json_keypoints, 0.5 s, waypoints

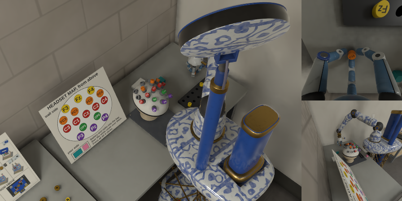R 490 -327 767, 0 0 -100, 36 93 0, 26, tips 0 -21 146, 18 11 146, -18 10 146. Base. Camera -493 748 2331, 49 -37 -79, -61 -79 -1
{"arm": {"points": [489.6, -327.0, 887.2, 481.3, -348.9, 767.2, 497.9, -305.6, 767.1], "thumb": [0.0, -21.4, 146.1], "index": [18.3, 10.8, 146.5], "middle": [-18.1, 10.4, 146.5]}, "base": [0.0, 0.0, 0.000]}

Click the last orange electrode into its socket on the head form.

{"arm": {"points": [489.6, -326.9, 886.8, 483.0, -344.3, 766.9, 496.4, -310.2, 766.8], "thumb": [0.0, -17.4, 146.1], "index": [13.7, 7.5, 146.6], "middle": [-14.1, 8.4, 146.5]}, "base": [-0.1, 0.1, 0.000]}
